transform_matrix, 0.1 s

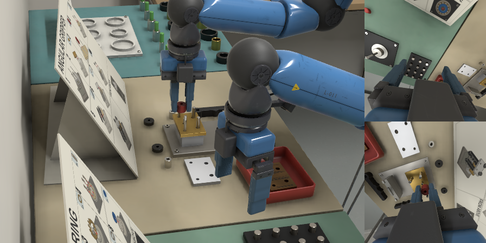R 543 -171 96, 0 0 -100, 99 -11 0, 21. L 534 217 162, 0 0 -100, 24 -97 0, 94. Base. Camera 819 961 770, -20 -83 -52, -98 22 4
right matrix: 0.114 0.994 0.004 0.543 0.994 -0.114 0.003 -0.171 0.003 0.004 -1.000 0.096; gripper: 0.021
left matrix: 0.971 0.241 -0.002 0.534 0.241 -0.971 -0.004 0.217 -0.003 0.003 -1.000 0.162; gripper: 0.094
base: 0.000 0.000 0.000

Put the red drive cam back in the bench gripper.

right matrix: 0.000 1.000 0.003 0.535 1.000 0.000 0.003 -0.167 0.003 0.003 -1.000 0.090; gripper: 0.000
left matrix: 0.971 0.241 -0.002 0.534 0.241 -0.971 -0.003 0.217 -0.003 0.003 -1.000 0.162
